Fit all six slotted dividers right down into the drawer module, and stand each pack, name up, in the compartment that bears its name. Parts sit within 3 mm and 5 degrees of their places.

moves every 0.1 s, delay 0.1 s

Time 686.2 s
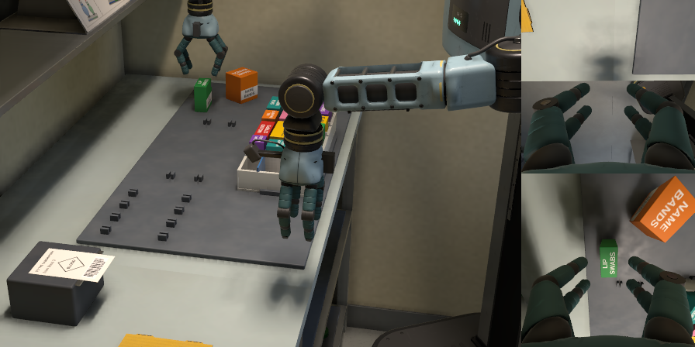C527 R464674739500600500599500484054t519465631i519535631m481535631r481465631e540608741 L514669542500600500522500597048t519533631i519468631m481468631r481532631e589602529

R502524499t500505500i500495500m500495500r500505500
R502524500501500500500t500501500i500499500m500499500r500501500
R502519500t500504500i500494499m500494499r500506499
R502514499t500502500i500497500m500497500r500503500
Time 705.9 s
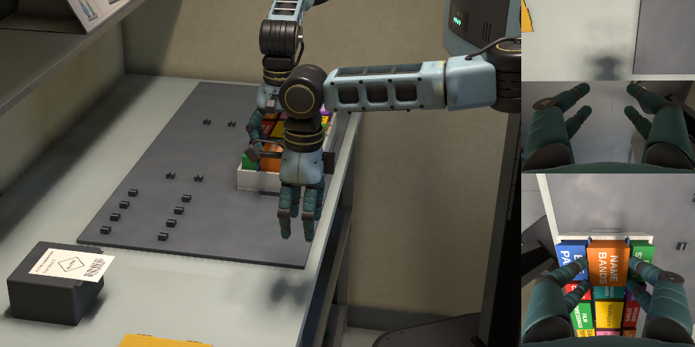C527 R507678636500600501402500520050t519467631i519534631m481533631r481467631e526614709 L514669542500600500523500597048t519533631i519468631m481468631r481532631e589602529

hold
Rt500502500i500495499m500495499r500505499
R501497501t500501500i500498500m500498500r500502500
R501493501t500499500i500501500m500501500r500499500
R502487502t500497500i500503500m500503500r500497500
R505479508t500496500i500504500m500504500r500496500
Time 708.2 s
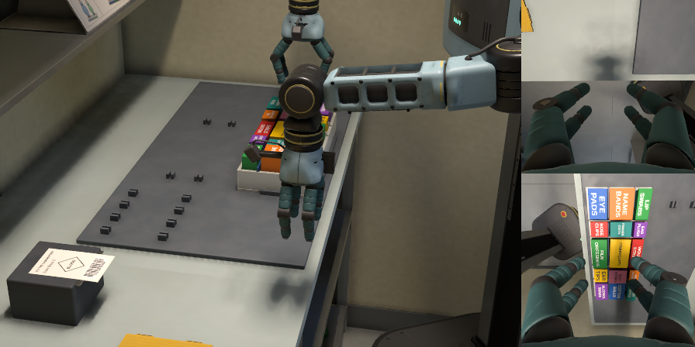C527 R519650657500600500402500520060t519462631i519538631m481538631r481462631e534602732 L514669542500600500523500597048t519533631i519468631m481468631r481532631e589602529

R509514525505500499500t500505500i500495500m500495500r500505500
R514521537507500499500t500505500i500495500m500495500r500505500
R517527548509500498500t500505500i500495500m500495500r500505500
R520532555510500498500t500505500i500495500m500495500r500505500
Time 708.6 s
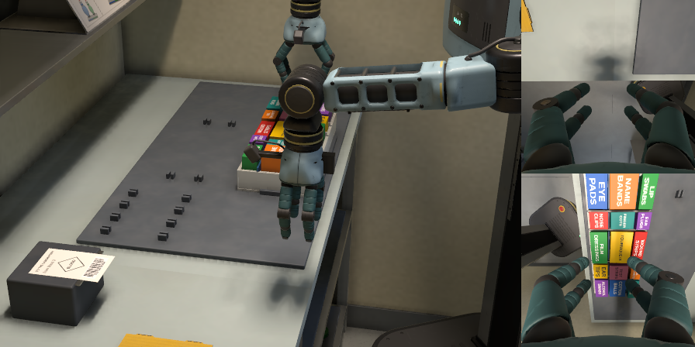C527 R521653663501600504402500520049t519468631i519533631m481533631r481467631e536603736 L514669542500600500523500597048t519533631i519468631m481468631r481532631e589602529

R521534559510500497500t500505500i500495500m500495500r500505500
R522535560511501497500t500505500i500495500m500495500r500505500
R521533558511501497500t500505500i500495500m500495500r500505500
R520531554510500498500t500505500i500494500m500495500r500505500
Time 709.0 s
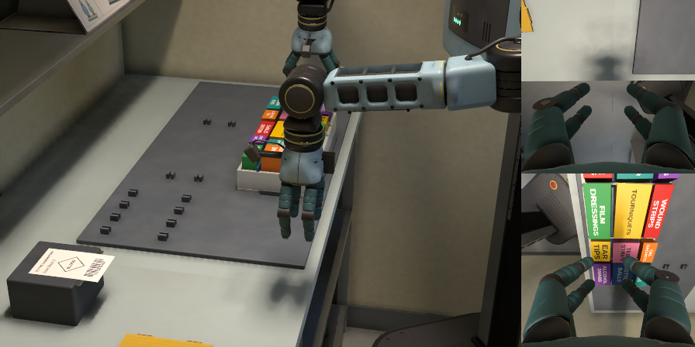C527 R527665683503599515402500521035t519475631i519526631m481526631r481474631e548605749 L514669542500600500523500597048t519532631i519468631m481468631r481532631e589602529

R516525543508500498500t500505500i500494500m500495500r500505500
R512519532506500499500t500505500i500494500m500495500r500505500
R507511519t500505500i500494500m500495500r500505500
R504507509t500505500i500494500m500495500r500505500
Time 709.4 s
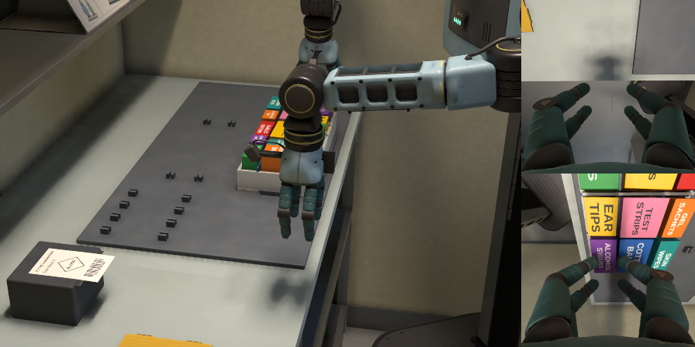C527 R531672695505597522402500521024t519481631i519520631m481521631r481479631e554605754 L514669542500600500522500597048t519533631i519468631m481468631r481532631e589602529

R502507503501500500500t500505500i500494500m500495500r500505500
R502510501t500505500i500494500m500495500r500505500
R501509500t500505500i500494500m500495500r500505500
Rt500505500i500494500m500495500r500505500
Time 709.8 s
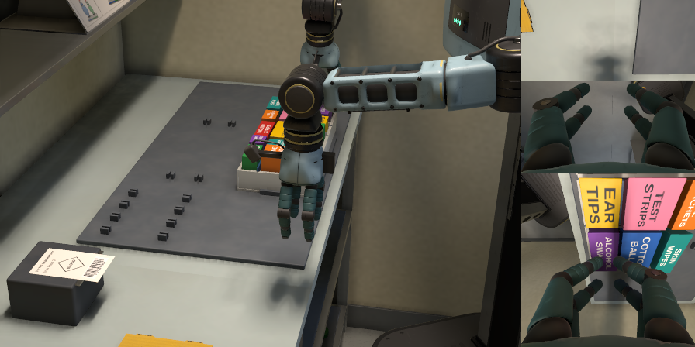C527 R532674698505597524402500521010t519487631i519514631m481516631r481485631e555605755 L514669542500600500523500597048t519533631i519468631m481468631r481532631e589602529

Rt500505500i500494500m500495500r500505500
R501501500t500505500i500494500m500495500r500505500
Rt500504500m500495500r500505500
Rt500503500m500495500r500505500
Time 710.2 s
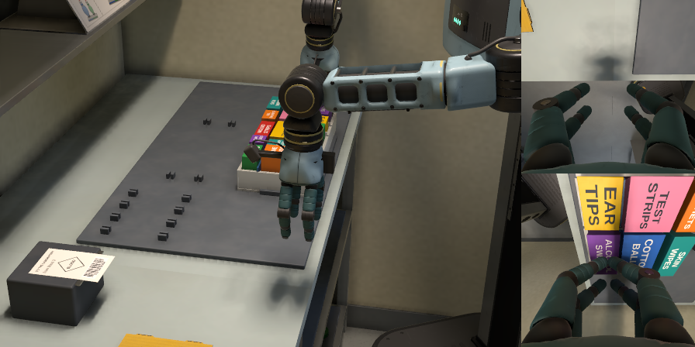C527 R532676698505597524402500521000t519493631i519507632m481510631r481490631e555606754 L514669542500600500523500597048t519533631i519468631m481468631r481532631e589602529

Rt500503499i500495498m500497499r500502499
Rt500505498i500492497m500495498r500505498
hold
R501499499r500505498
hold
Ri500493497
Rt500504498
hold
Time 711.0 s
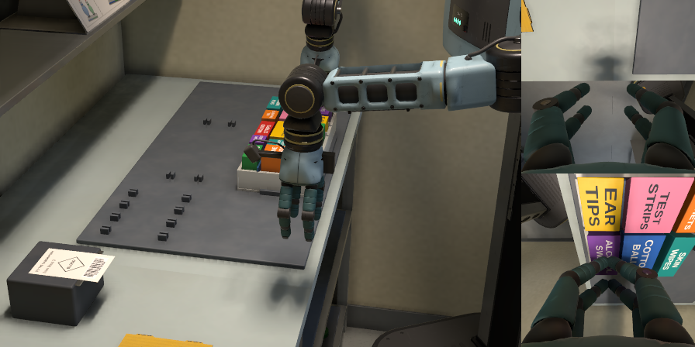C527 R532676697505597524402500521000t519494631i519506632m481507631r481494631e555606754 L514669542500600500523500597048t519532631i519468631m481468631r481532631e589602529

Ri500494497
hold
Rt500503498
R501500500
R501501500
Ri500495497r500504498
R501502500
Rt500503499m500496498
R501502500
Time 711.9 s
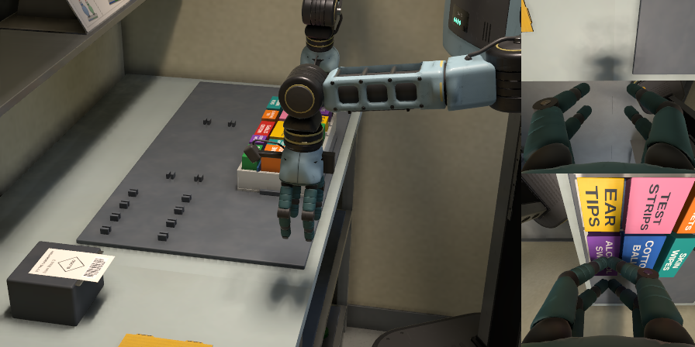C527 R532677697505597524402500521000t519494631i519506631m481507631r481494631e555606754 L514669542500600500523500597048t519533631i519468631m481468631r481532631e589602529

Ri500495498
R501502500
Rt500502499
R501502500t500503498i500494497m500495498r500505498
Rt500504498i500493497
R501500500t500505498m500494497r500506497
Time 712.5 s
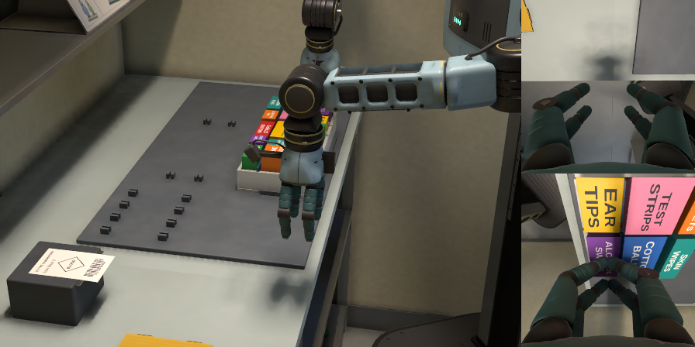C527 R532677697505597524402500521000t519493630i519506631m481506631r481494631e555606754 L514669542500600500523500597048t519533631i519468631m481468631r481532631e589602529

Ri500493497
R501499500
Rt500505499r500506498
hold
Rt500506498i500491497m500494498
Ri500491497
hold
R502501501
R503501502
R504501502
R504501502
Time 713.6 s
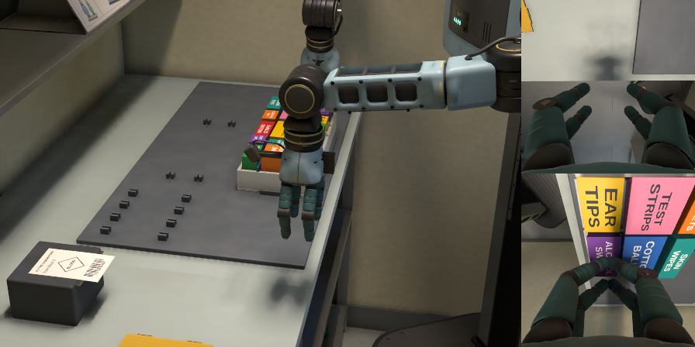C527 R532677697505597524402500521000t519494631i519506632m481506631r481494631e555606754 L514669542500600500522500597048t519533631i519468631m481468631r481532631e589602529

R504501503
R504501503
R504501503t500505498i500493497m500496498r500504498
R505501502t500504498i500494497
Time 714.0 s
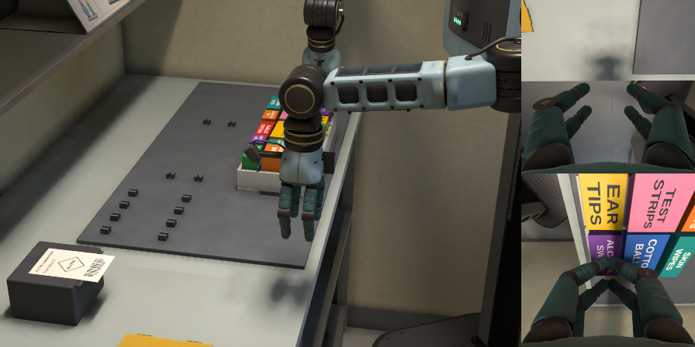C527 R533677698505597524402500521000t519494631i519506632m481506631r481494631e556606755 L514669542500600500523500597048t519533631i519468631m481468631r481532631e589602529

R505501502
R505501502t500503498r500504498
R504501503
R504501503t500503499i500494498m500496498
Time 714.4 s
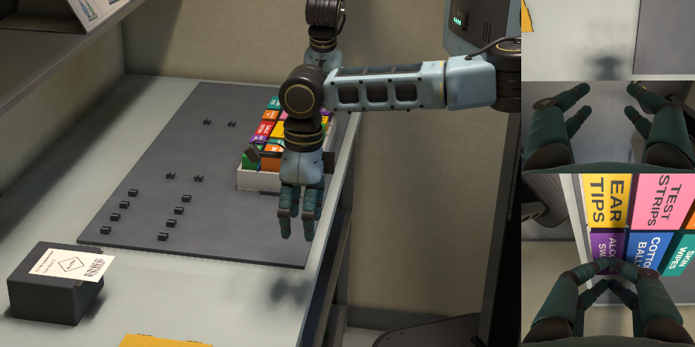C527 R534677698505597524402500521000t519494631i519506631m481506631r481494631e556606755 L514669542500600500522500597048t519533631i519468631m481468631r481532631e589602529

R504500503
R504499502i500495498
R503498502t500505498i500493497m500494498r500505498
R502497501i500492497
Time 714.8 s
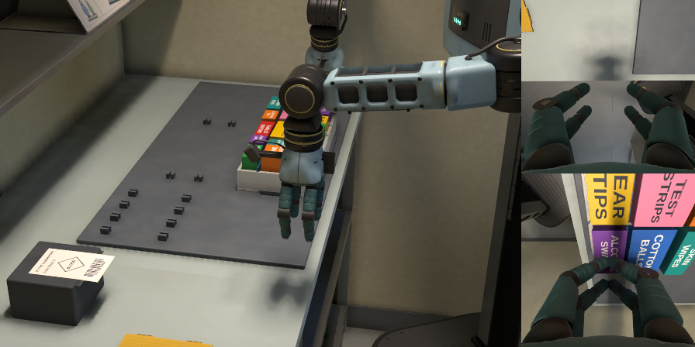C527 R535677699505597524402500521000t519494631i519506631m481506631r481494631e557606756 L514669542500600500523500597048t519533631i519468631m481468631r481532631e589602529

Rr500506498
Rt500505498
hold
Rm500494497
Rt500506498i500491496r500506497
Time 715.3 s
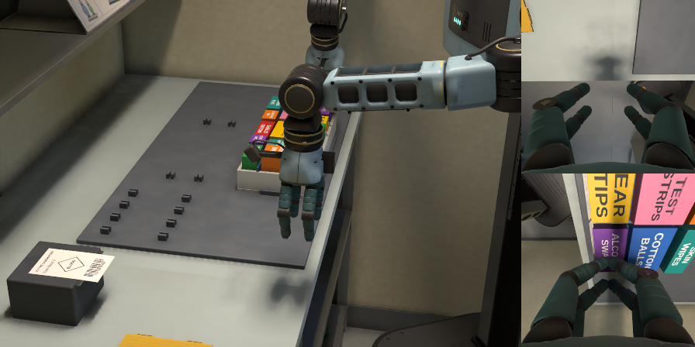C527 R535677699505597524402500521000t519494631i519506631m481506631r481494631e557605756 L514669542500600500523500597048t519533631i519468631m481468631r481532631e589602529

hold
R501497500t500498501i500499500m500501501r500499501
R500493500t500473506i500526506m500527506r500473506
R493488502499500500500t500456504i500550503m500548503r500452503
R483484505497500501500t500453500i500556498m500555498r500445498
R465480510495500501500t500464494i500539494
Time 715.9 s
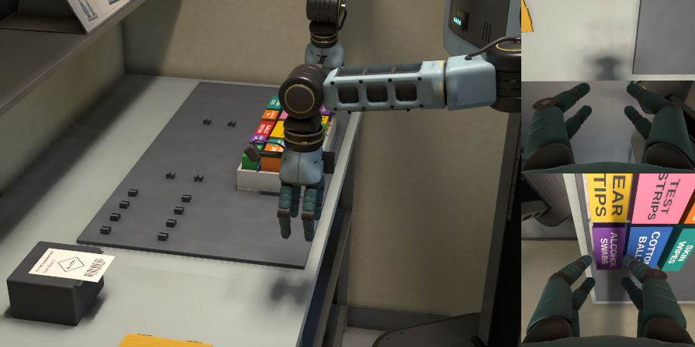C527 R534675699505597524402500521060t519461637i519538637m481537637r481463637e558605756 L514669542500600500523500597048t519533631i519468631m481468631r481532631e589602529

R446476514492500502500m500520495r500480495
R431473518490500502500
R420471521488500503500
R418471521488500504500
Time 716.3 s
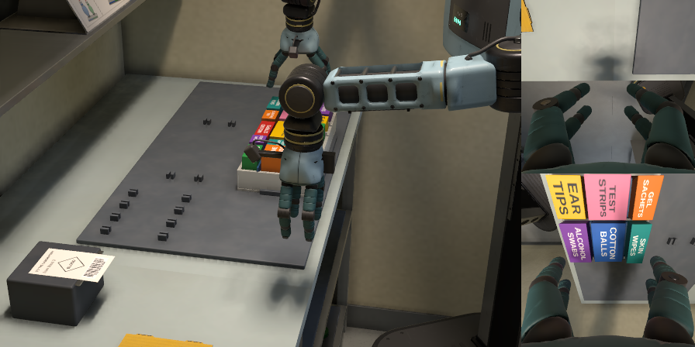C527 R518668703504599516402501521112t519434631i519565632m481566631r481434631e559603757 L514669542500600500523500597048t519533631i519468631m481468631r481532631e589602529

R420471521488500504500
R433476518490500504500
R449481514492500503500
R468488508495500503500
